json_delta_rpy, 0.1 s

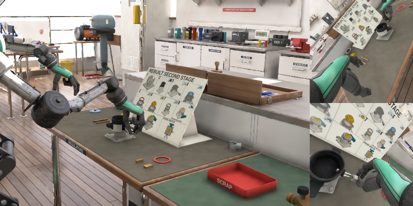R 618 -40 60, 0 -3 -100, 100 2 0, 8, tips 15 34 125, 24 57 126, 7 57 126, -10 40 66, -22 39 60. L 401 344 154, 0 0 -100, -97 25 0, 79, tips 15 0 124, 24 -93 125, 6 -94 125, -10 -40 66, -21 -39 60. Base. Camera 155 -1544 545, 34 91 -23, 94 -34 1

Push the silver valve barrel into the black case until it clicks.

{"right": {"position": {"x": 0.5, "y": 1.4, "z": 1.9}, "grip": 0.04, "thumb": {"thumb_x": 0.9, "thumb_y": -4.1, "thumb_z": 0.2}, "middle": {"middle_x": 0.0, "middle_y": -2.5, "middle_z": 0.1}}}
